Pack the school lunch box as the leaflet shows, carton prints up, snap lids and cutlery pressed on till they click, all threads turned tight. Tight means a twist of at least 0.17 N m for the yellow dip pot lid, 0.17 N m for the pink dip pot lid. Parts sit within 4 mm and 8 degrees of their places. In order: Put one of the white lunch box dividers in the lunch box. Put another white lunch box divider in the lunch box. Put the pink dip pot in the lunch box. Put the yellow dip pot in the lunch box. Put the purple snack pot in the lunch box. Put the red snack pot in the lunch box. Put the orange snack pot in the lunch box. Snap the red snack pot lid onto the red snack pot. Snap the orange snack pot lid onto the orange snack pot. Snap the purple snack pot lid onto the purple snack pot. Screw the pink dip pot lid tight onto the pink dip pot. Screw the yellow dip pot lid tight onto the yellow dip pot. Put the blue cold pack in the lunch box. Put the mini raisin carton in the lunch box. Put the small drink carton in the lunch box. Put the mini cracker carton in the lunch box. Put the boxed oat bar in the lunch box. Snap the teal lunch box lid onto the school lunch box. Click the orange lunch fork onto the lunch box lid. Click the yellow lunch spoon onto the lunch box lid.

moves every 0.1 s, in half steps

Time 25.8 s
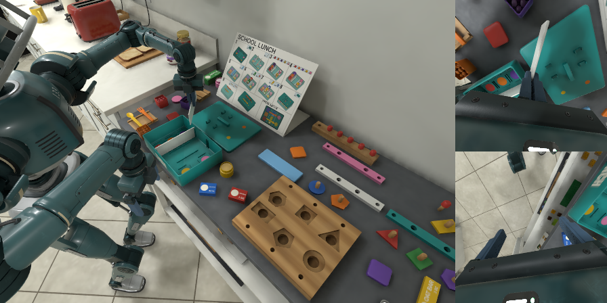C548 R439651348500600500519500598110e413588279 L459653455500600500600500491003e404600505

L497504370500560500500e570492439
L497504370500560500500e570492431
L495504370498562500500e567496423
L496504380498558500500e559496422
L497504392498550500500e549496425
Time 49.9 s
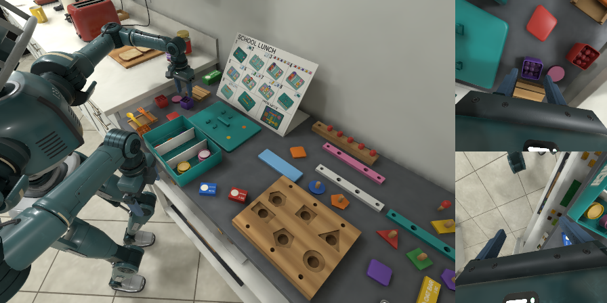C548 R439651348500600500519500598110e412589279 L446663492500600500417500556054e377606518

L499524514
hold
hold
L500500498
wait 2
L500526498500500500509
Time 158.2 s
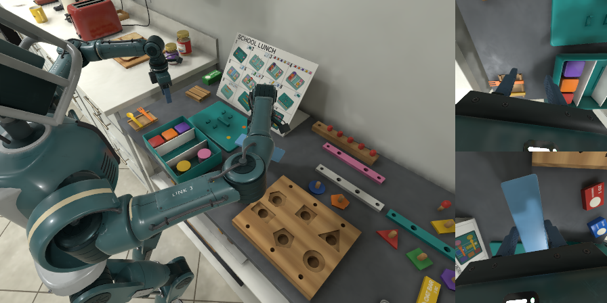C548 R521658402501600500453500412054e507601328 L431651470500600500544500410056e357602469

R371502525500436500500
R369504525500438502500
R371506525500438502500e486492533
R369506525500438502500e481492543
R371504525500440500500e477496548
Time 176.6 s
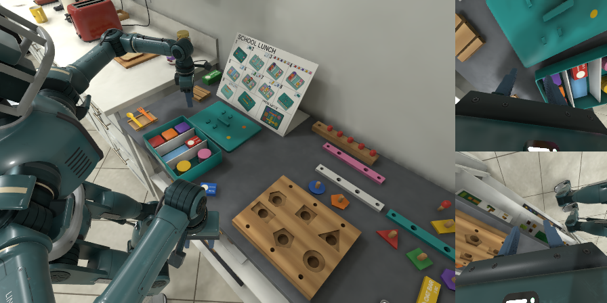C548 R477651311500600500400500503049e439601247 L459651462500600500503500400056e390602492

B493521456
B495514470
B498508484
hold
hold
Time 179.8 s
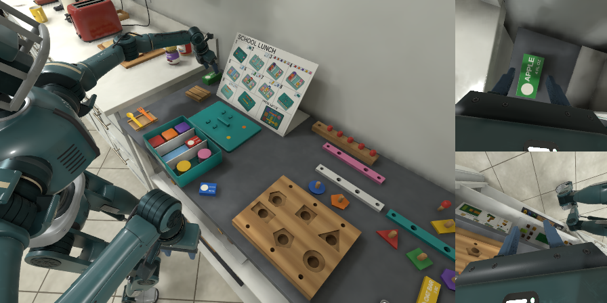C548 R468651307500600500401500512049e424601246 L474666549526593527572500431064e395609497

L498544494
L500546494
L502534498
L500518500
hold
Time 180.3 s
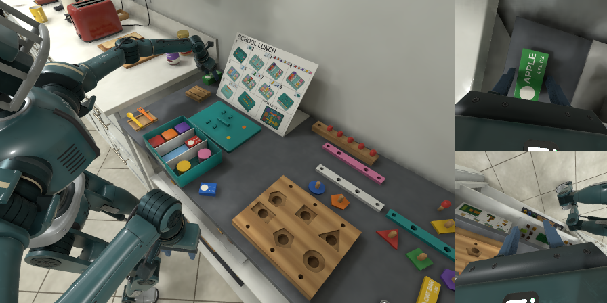C548 R468651307500600500401500512049e424601246 L474675548526593527572500431064e395613497

hold
L498500500500500500480
hold
hold
hold
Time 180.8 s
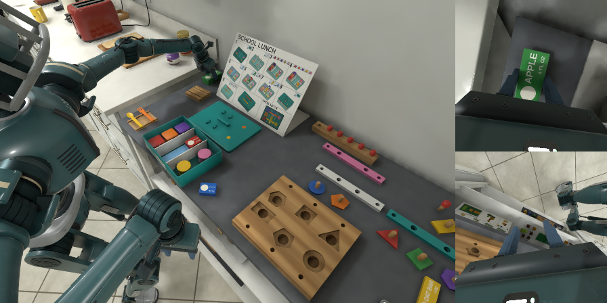C548 R468651307500600500401500512049e424601246 L474675548526593527572500431047e395613497

hold
hold
L500500498500500500494
hold
L500500500
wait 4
L500480500
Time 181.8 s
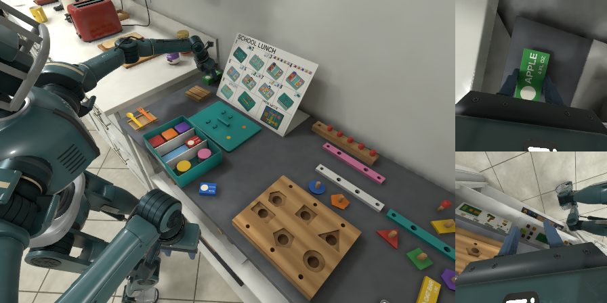C548 R468651307500600500401500512049e424601246 L474675548526593527572500431047e394613497

L500458500
L502438500
L498434494
L488446465
L478462433
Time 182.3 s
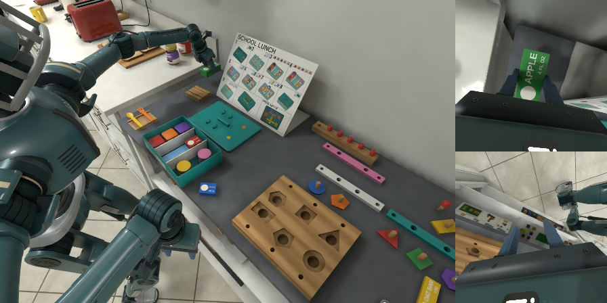C548 R468651307500600500401500512049e424601246 L472660543526593528572500431047e390608499

L475472420
L475476423
L480480439
L485486457
L493494478
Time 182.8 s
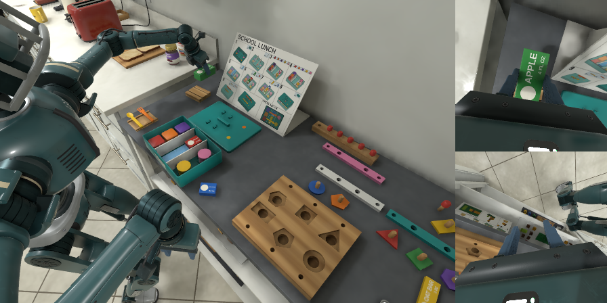C548 R468651307500600500401500512049e424601246 L467655527526593528572500431047e379607501

hold
hold
hold
B501498503
B501495507
B501491512
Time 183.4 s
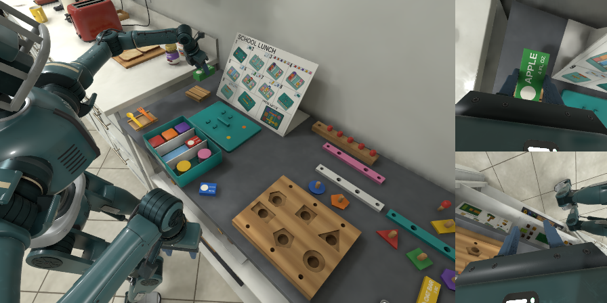C548 R468651307500600500401500512049e426601246 L466655527526593527573500431047e377607501

L500498498 B502487517
B503484523
B504481527
B505478531
B505475535
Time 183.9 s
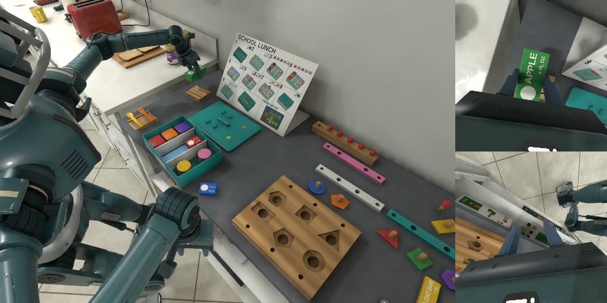C548 R477651308500600500400500503049e440601243 L454655527523593530579500438047e369607493

B505472539
B506469543
B507467546
B508466548
B508464550
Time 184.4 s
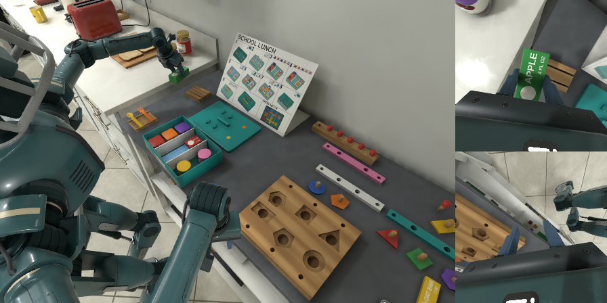C548 R491651312500600500401500486049e465601242 L434655524518593533588500452047e355607477

B508463552
B508462553
B509462554
B509461555
B508461555
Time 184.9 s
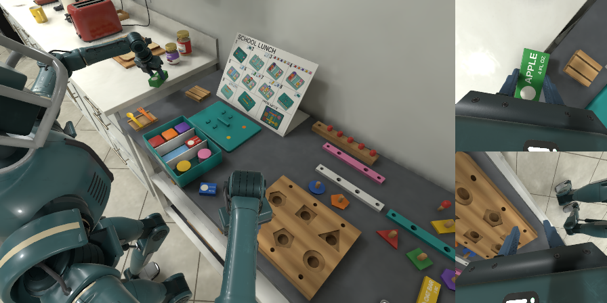C548 R507651319500600500405500469049e497601246 L412655517512593536595500469047e342607454

B508461554
B508463553
B508464551
B508465549
B507467546
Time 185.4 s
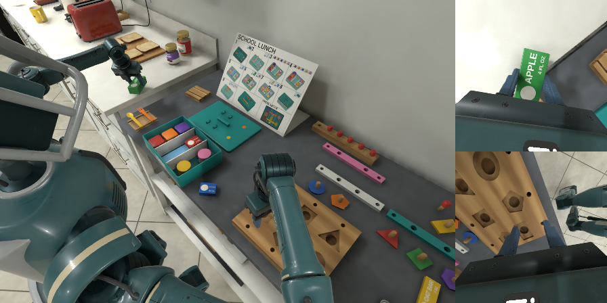C548 R522651329500600500413500451049e526601256 L389655504504593537599500488047e333607429

B506469543
B506472540
B506474537
B505477532
B504480528
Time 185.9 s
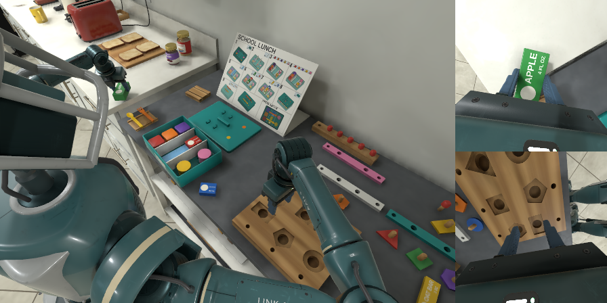C548 R533651340500600500422500437049e547601267 L374655491498593538600500504047e330607410

B503483524
B502486519
B501490514
B501494509
hold
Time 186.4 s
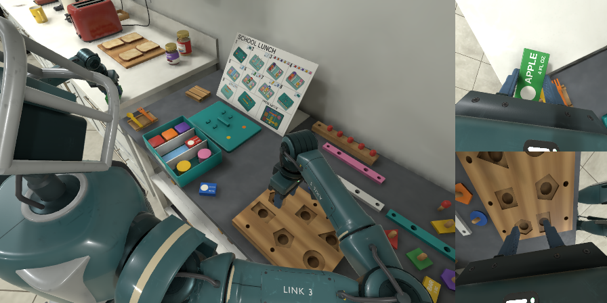C548 R536651345500600500427500432049e555601272 L368655485496593537599500511047e330607401

hold
hold
hold
hold
L523500478500508500500
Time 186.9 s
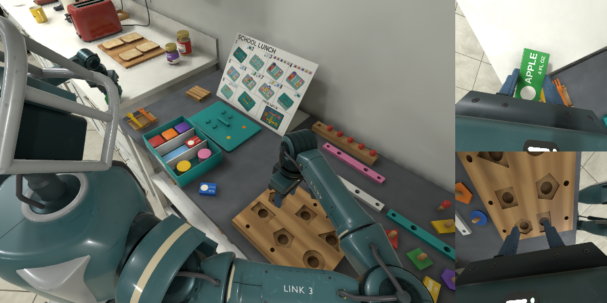C548 R536651345500600500427500432049e555601272 L368655485496593537599500511047e330607401

L545500455500518500500
L568500433500526500500
L581500418498530500500
L590502410498534500500
L592502410498534498500
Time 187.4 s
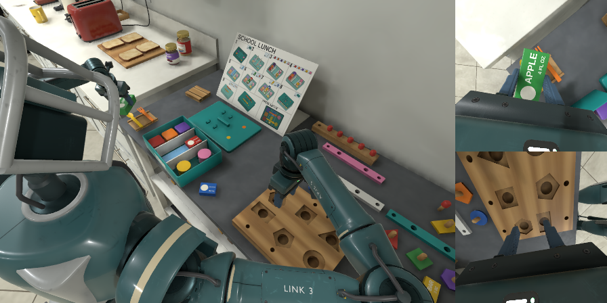C548 R536651345500600500427500432049e555601272 L388655465506593537599501484047e327607398

L594502408500536498500
L594502408500536500500
Re500502500 L592502408498536500500e521494519
L594502408498534500500e530492526
L594502408498534498500e536492530
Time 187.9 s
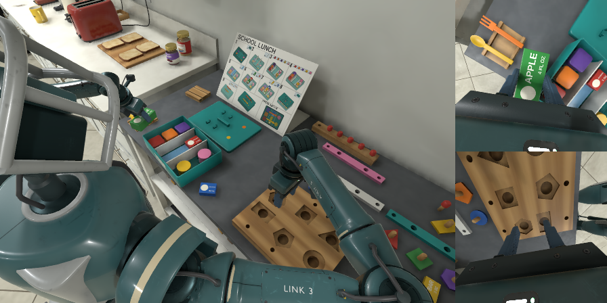C548 R536651345500600500427500432049e555601272 L414656441517593534588501453047e331607402

L592502408498536498500
L590500408500536500500
L590500408500534500500
L585500414498532500500
L575502425498530500500
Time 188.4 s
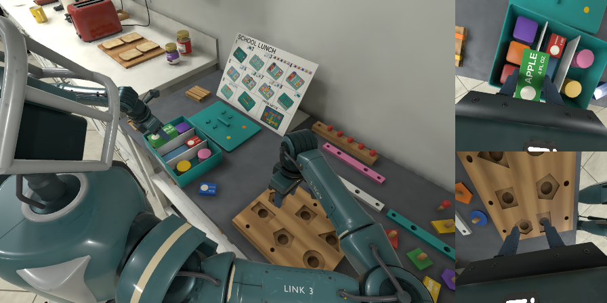C548 R536651345500600500427500432049e555601272 L437656417526593526570500428047e347606413

L554502444500522498500
L536500464500514498500
L515498483
hold
hold
hold
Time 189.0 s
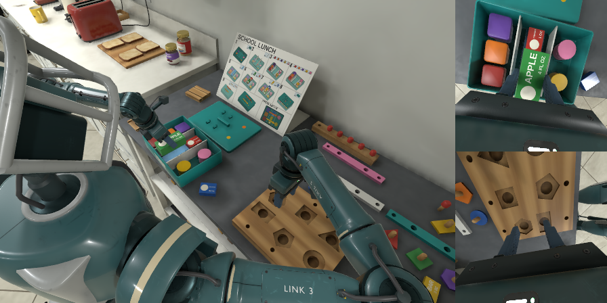C548 R536651345500600500427500432049e555601272 L444656410529593523563500422047e355607416

hold
L502502506
L503506508500498500500
L500508506
L500512502
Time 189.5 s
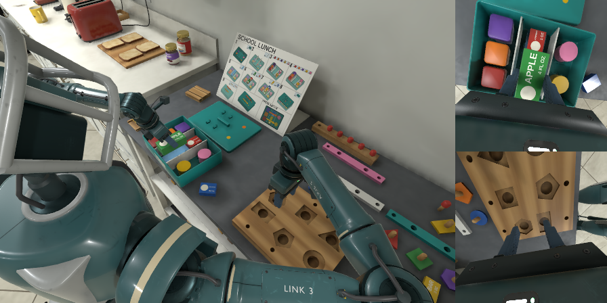C548 R536651345500600500427500432049e555601272 L444657411529593524564500423047e356607416

L500528500e502506500
L500542498e500510500
L500544500
L500540500
L500532500
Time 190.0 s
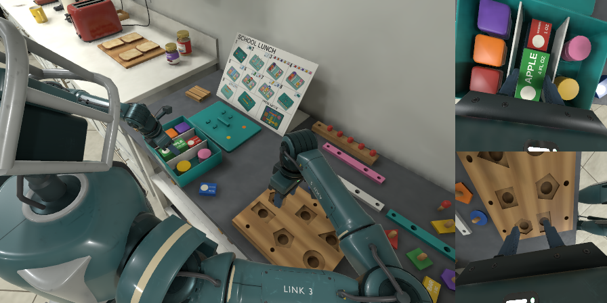C548 R536651345500600500427500432049e555601272 L444667412529593524564500423047e356611416

L500522498
L500512498
hold
hold
L500502500500500500510
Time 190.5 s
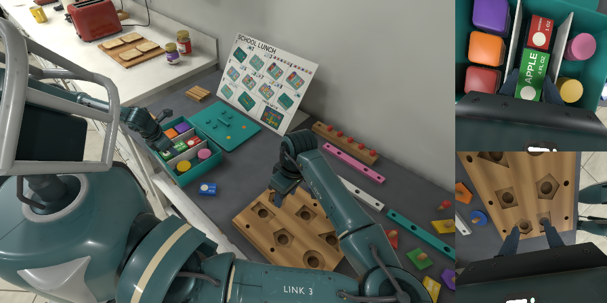C548 R536651345500600500427500432049e555601272 L444671411529593524564500423048e356612416

L500502500500500500508
hold
hold
hold
hold
L500484500
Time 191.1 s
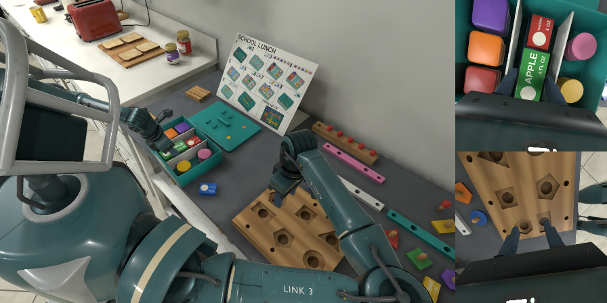C548 R536651345500600500427500432049e555601272 L444671411529593524564500423055e356612416

L500468500
L498454500
L504452494498502502500
L532466464497520510500
L560484432493542520500
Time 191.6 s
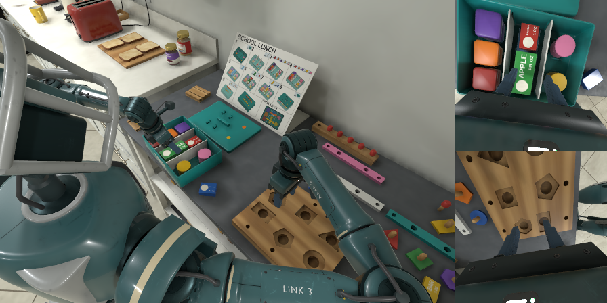C548 R536651345500600500427500432049e555601272 L449660406527594519555501417055e360608417

L577492415492554527500
L580492408492556529500
L578494407492558527500e644480494
L576496407492558527500
L573506415494552524500
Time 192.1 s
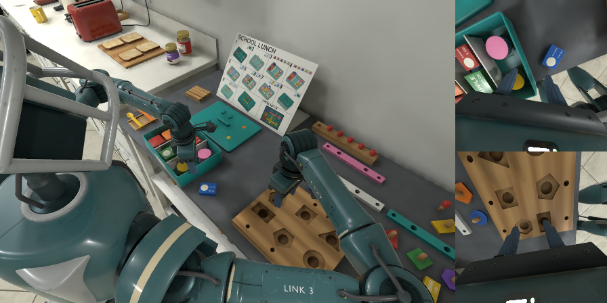C548 R536651345500600500427500432049e555600273 L468659384509600504510503401055e397603418

L565520424493542518500
L545534449497524510500
L522540472
L507528489
hold
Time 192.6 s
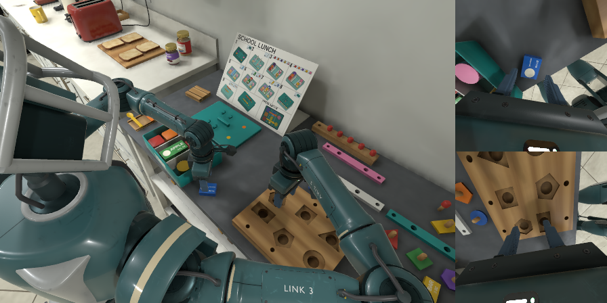C548 R536651345500600500427500432049e555601272 L478666372500600500490500401055e415607412

hold
hold
hold
L500520500500498500503
L500542500
L500550500
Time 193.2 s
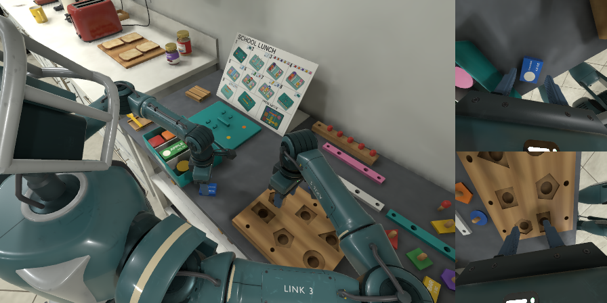C548 R536651345500600500427500432049e555601272 L478672372500600500491500400058e415610412

L500544500
L500536500
L500526500
L500514500
hold
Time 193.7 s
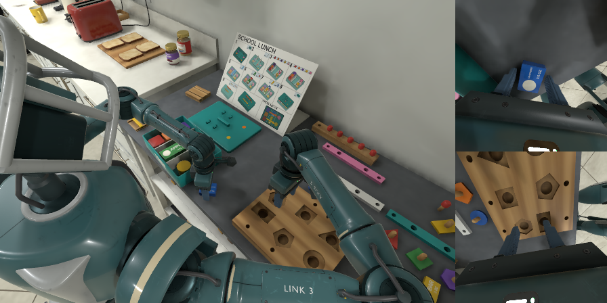C548 R536651345500600500427500432049e555601272 L478679372500600500491500400058e415614412

hold
L500500500498500500479
hold
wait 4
L500500500500500500495
hold
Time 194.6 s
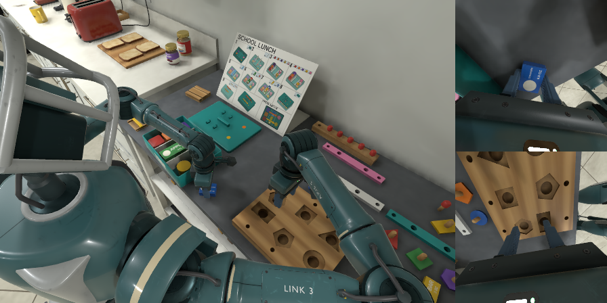C548 R536651345500600500427500432049e555601272 L478679372500600500491500400040e415615412

hold
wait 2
L500478500e500478502
L500458500e500472502
L500442500e500466502
L498434506500498500500
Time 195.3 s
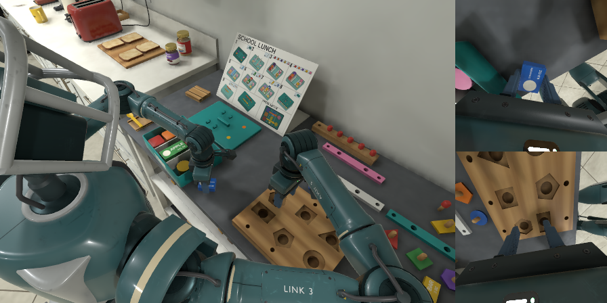C548 R536651345500600500427500432049e555601272 L478670372500600500491500400040e415609412

L490428533500494500500
L478432566500488500500
L468460596500466500500
L464490617500446502500
L460506625500440502500
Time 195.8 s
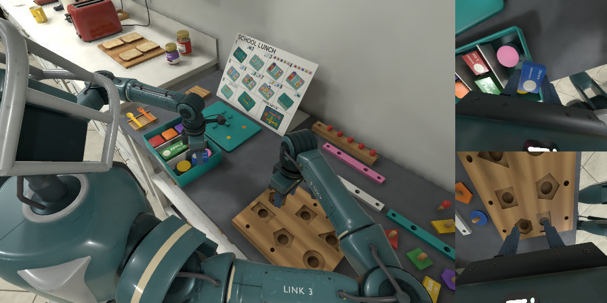C548 R536651345500600500427500432049e555601272 L472658392500600499515499401040e401604417

L460510625502442500500e429504517
L462510619502444500500e443498510
Re500500500 L463508611502448500500
L472506586500460500500
L482502557500474500500
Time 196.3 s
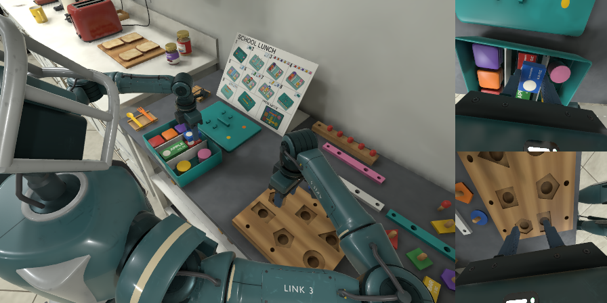C548 R536651345500600500427500432049e555600272 L461661423501600499561499421040e387603420

L490506529502488502500
L499500510502496502500
hold
hold
hold
L500506498
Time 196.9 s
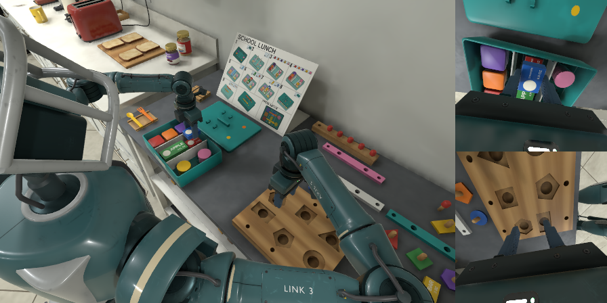C548 R536651345500600500427500432049e555601272 L461661425500600500564500423040e386604420

L502512496
L502528496
L500538498
L500536500
L500528500500498498500
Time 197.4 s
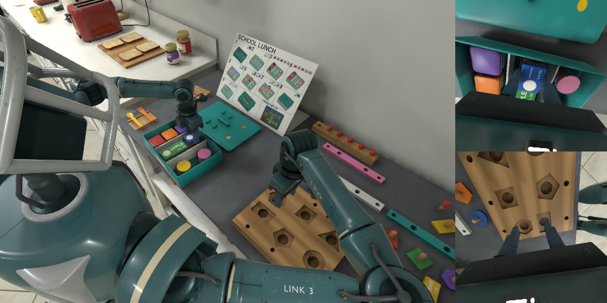C548 R536651345500600500427500432049e555601272 L461668425500600500564500423040e387607420

hold
L498506500500500500500
L500500500
hold
L500500500500500500510
L500500500500500500508
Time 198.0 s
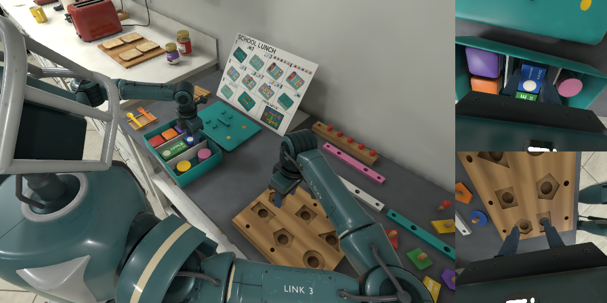C548 R536651345500600500427500432049e555601272 L461670424500600500564500423040e386608420

hold
hold
hold
hold
R523504484500512500500
R550510469500524500500
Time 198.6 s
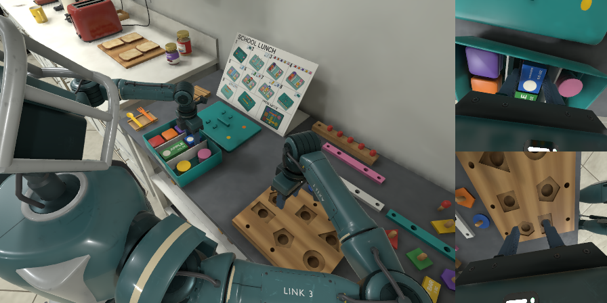C548 R540651343500600500423500436049e555601271 L461670425500600500564500423048e386608420

R577514453500536500500
R592518442500544500500
R602518435500550500500
R602518435500550500500
R602518437498550498500
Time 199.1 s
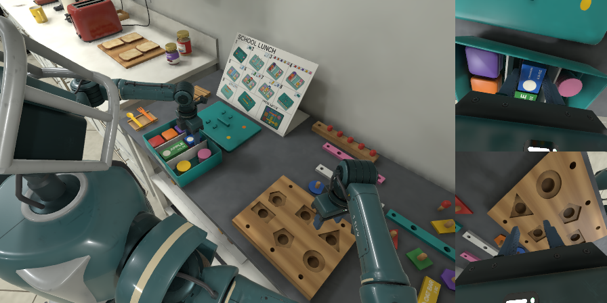C548 R565656327499600501403499474049e551606254 L461670424500600500564500423048e386608420

R602520437498550498500
R604520435500550498500
R604518435500550498500
R604518435500550498500
R602518437500550498500
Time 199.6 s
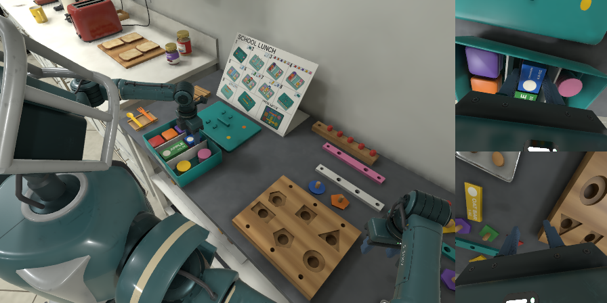C548 R593661309500600500402499521049e548607249 L461670424500600500564500423048e386608420

R602520437500550498500
R602520437500550498500
R594518442498546500500
R585514450498540498500
R562510466500528498500
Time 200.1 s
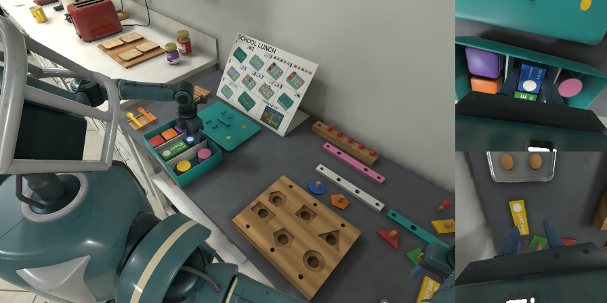C548 R617666293499600500419500559049e551608257 L461670425500600500564500423048e386608420

R539506479500518498500
R519502491
R506500500500502498500
Re500490502
Re502490502
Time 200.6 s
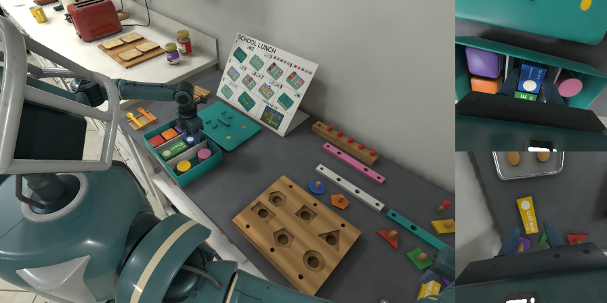C548 R621667291500600500423500564049e553608260 L461670424500600500564500423048e386608420

hold
hold
hold
R502514494500502500500
R501528488
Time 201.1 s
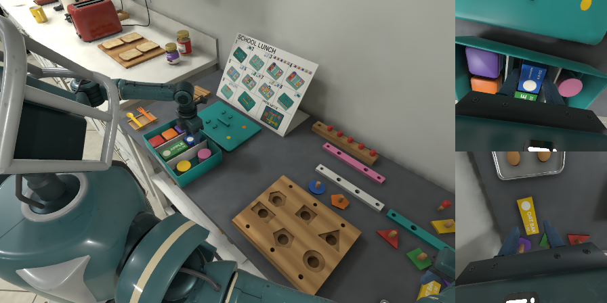C548 R621669291500600500423500564049e553607260 L461670425500600500564500423048e386608420

R501542490
R500550494
R500546500
R500534500
R500518500
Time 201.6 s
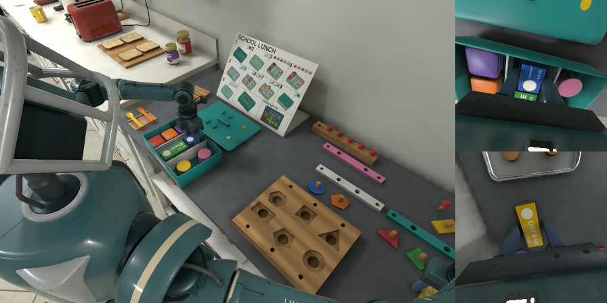C548 R621679290500600500423500564049e553609262 L461670424500600500564500423048e386608420

R500506500
hold
hold
R500500500500500500480
hold
hold
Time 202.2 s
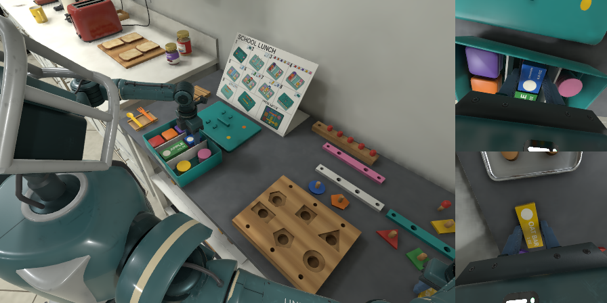C548 R621680290500600500423500564035e553610262 L461670424500600500564500423048e386608420

hold
hold
hold
R500500500500500500495
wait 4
R500480500 L500470500500500500505
R500458500 L494442502
R500440500 L459446519500494500500
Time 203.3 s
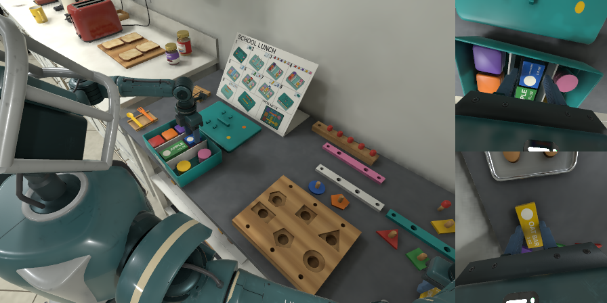C548 R621675290500600500423500564033e553609261 L461664425500600500564500424053e386606420

R494432504 L420468535500488500500
R473426518500496500500 L397480545500484500500
R450430533500486500500 L393482545500484500500e401492489
R437456542500454500500 L393480545500486500500e407488482
R429482549500424502500 L391480547500486502500
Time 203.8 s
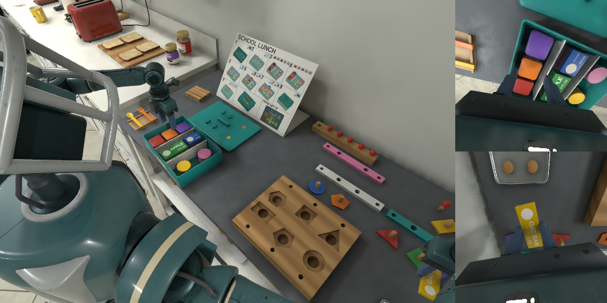C548 R612659296501600500414501551033e550607253 L435657435501600500574500432053e362603418

R419496555498408502500 L393480547498484502500
R410502562500404502500 L393482547498484500500
R406504562500406502500 L399482545500486500500
R406502564500406502500 L408484540500486502500
R406504562500406502500 L434488530500490502500
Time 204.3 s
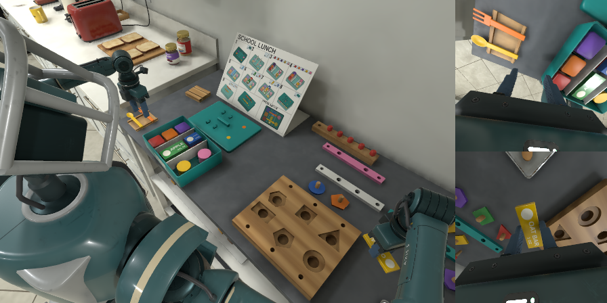C548 R589658312501600500405501468033e548608249 L407652447501600500582499443053e342604410

R406504562500406502500 L455492519500494502500
R406504564500406502500 L479494509
R408504564500408502500e510490529 L492498503
R408502562500408502500e514486535
R406502562502406500500e517486543 Le500496498
